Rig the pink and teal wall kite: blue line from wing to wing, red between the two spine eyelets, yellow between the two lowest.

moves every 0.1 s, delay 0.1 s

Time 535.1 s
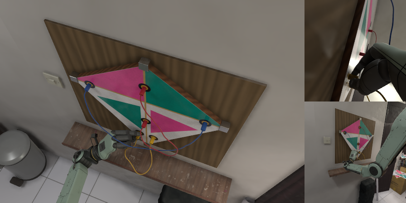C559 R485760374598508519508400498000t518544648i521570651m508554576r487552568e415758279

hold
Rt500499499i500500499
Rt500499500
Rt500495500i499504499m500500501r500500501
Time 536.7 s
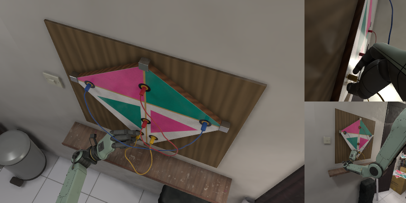C559 R483761373598508519509400498017t519530649i520582650m508553589r487548580e414759279

R466502499t500491500i499509500
R459503496
R455503489
R454503483i500501500
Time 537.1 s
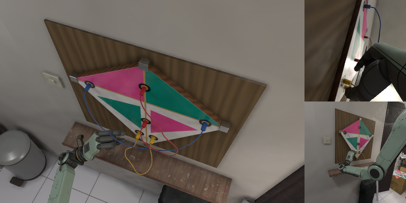C559 R467762372598508519509400498033t519520649i519592650m508553589r487548580e410759277

R457502477
R462502472
R469501471
R476500474
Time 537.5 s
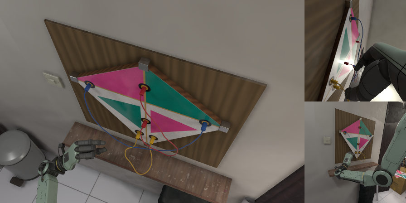C559 R449763362598509519509400498034t519520649i519592650m508553589r487548580e406762268

R482500479500500499500
R487500484
R492500490
R496500495
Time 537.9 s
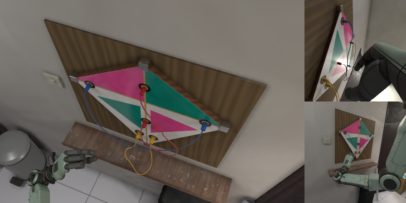C559 R441763353598508519508400498034t519520649i519592650m508553589r487548580e406763260

R498501498
hold
hold
hold
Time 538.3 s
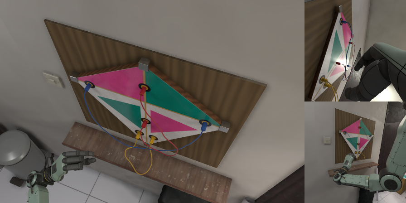C559 R440763352598508519508400498034t519520649i519592650m508553589r487548580e406763259

hold
hold
hold
hold
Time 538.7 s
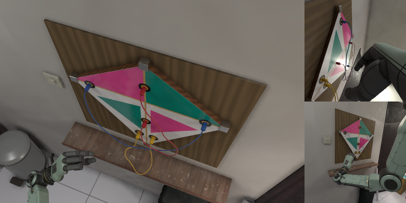C559 R440763352598508519508400498034t519520649i519592650m508553589r487548580e406763259

hold
hold
hold
hold
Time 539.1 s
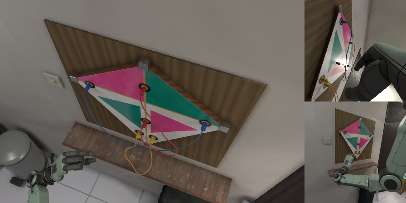C559 R440763352598508519508400498034t519520649i519592650m508553589r487548580e406763259

done
